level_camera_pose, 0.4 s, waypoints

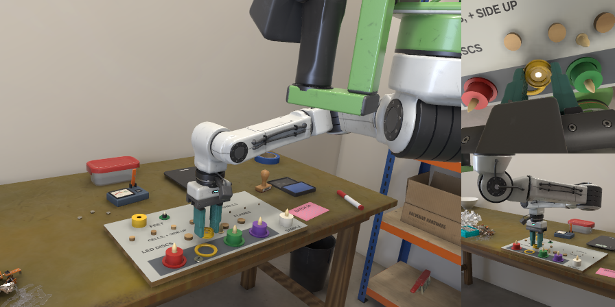R -26 438 801, 0 100 0, 80 0 60, 33. Camera 1234, 2 29 96, 100 -7 0
R494610450500600500580500560033

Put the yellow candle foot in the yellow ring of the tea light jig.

R494613441500600500588500547028
